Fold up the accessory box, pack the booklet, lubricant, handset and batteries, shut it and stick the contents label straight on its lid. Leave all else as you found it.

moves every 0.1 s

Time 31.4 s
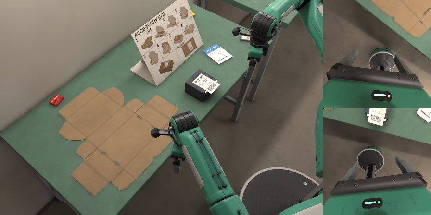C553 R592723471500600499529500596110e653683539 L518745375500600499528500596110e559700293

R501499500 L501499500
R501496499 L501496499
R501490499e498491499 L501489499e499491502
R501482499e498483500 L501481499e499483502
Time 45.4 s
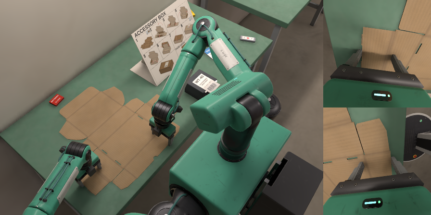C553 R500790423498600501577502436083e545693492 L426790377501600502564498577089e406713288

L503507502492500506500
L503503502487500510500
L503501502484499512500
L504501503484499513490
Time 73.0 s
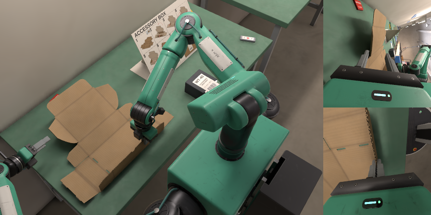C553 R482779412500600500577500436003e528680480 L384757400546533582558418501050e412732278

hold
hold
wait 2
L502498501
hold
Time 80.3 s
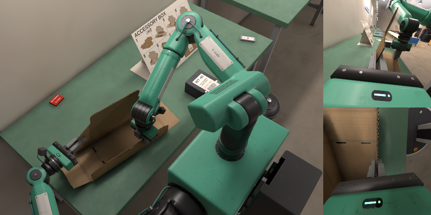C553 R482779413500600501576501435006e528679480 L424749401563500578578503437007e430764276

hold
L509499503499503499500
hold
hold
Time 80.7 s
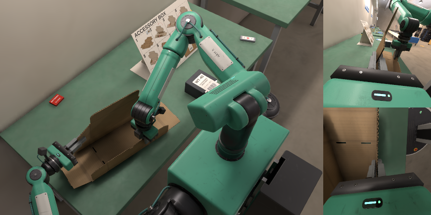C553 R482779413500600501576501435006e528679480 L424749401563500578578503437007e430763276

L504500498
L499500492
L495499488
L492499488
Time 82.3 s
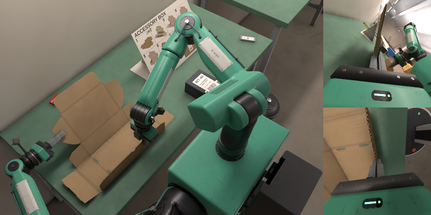C553 R483779412501600501577499436003e527680479 L399758412564500577560437450003e420757296

L495510509492501492500
L500504505497500496500
hold
hold
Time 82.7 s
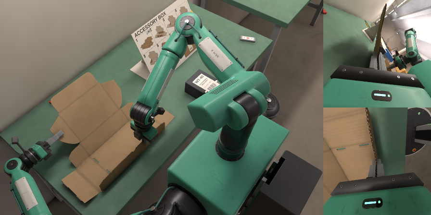C553 R482779412501600501577499436003e527680479 L396761414564499577554430454003e420757300

hold
L504500501499500500519
hold
hold
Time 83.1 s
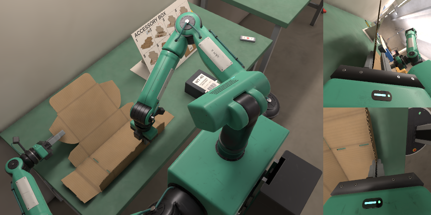C553 R482779412501600501577500436003e527680479 L397761414564500577554429455022e420757300

hold
L503498502
L508498507
L512499512
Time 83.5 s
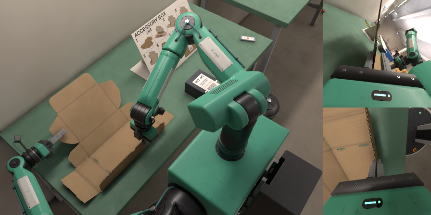C553 R482779412500600501577500436003e527680479 L399761416564500577554429455022e420757300

L513499513501501501500
L513498513
L512498513
L510499509
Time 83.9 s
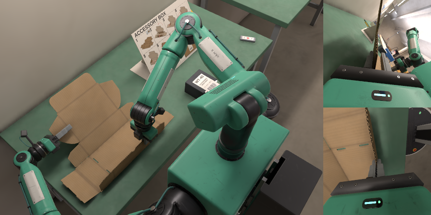C553 R482779412500600501577500436003e527680479 L403761421565500576554430454022e421759303

L506499504
hold
hold
L501498500500500500478
hold
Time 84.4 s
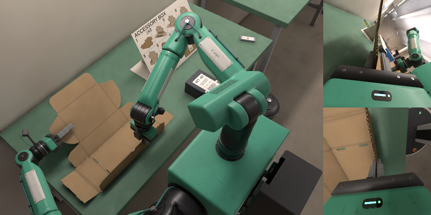C553 R482779412500600501577500436003e527680479 L404761422565500576554430454021e421759304

hold
hold
hold
hold
L508492494505500506500
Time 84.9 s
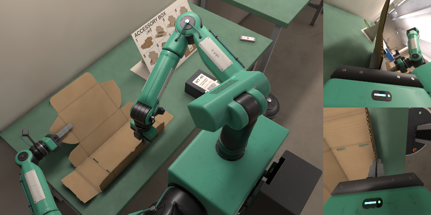C553 R482779412500600501577500436003e528680479 L404760422565500576555431453002e421759303

L515485489510500512500e501501484
L518483486512500514500e502501481
L519484485512501513500e504503483
L519486485512501513500e505504483
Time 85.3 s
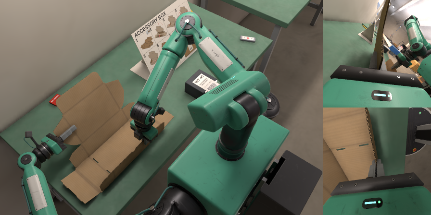C553 R482779412500600501577500436003e528680479 L412754416565500576568454443002e422760295

L520487485512501513500
L521489484512500514500
L522491483512500514500
L522494483512501513500
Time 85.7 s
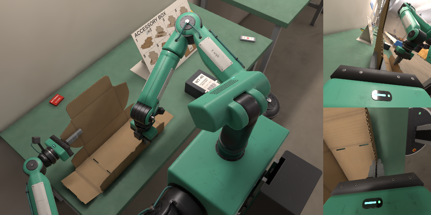C553 R482779412501600501577500437003e528680480 L420750409564501577575481437002e426762285

R500500500499500501510 L522495483511501513500
R500500500499500501505 L519496485510501511500e508504485
R501500500500500500510 L516497488508501509500
L510498493504501505500
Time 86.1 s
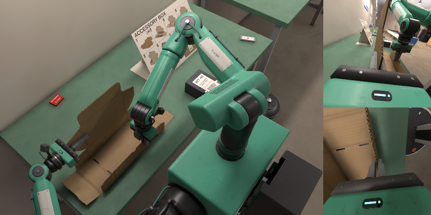C553 R482779412501600500577500437018e527680480 L427749403564500577577502436002e429764278

hold
R501499501 L502499500
R502499500500501501517
R506497498
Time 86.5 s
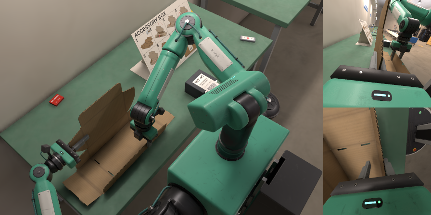C553 R482779412500600500577500436040e528680480 L427749403564500577577502436002e430764277

R510492497500501500520
R508478499e509485502
R504468501e512479501
R502475501
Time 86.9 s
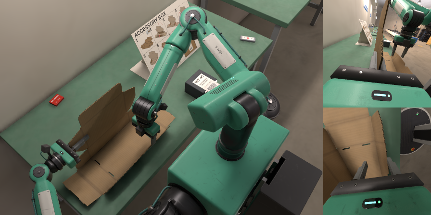C553 R484771411500600500577500436060e531674480 L427749403564500576576502436002e430764277

R502489500
hold
R501500501500501500500
hold
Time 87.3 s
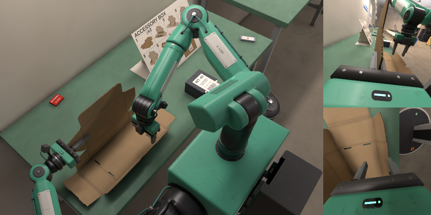C553 R485768412500600500576500435060e532673480 L427749403565500576576501435002e430764277

hold
hold
hold
R502499500
L501500499
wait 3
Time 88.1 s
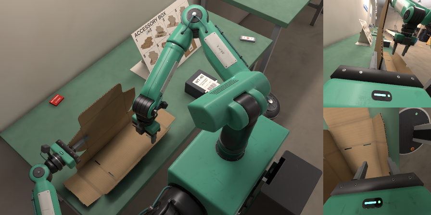C553 R485768412500600500576500435060e532673480 L427749402564500576576501436002e430764277

R503497515500486500462
R505496531500471500460
R506500542500462500462
R505506547500459500471e535509521
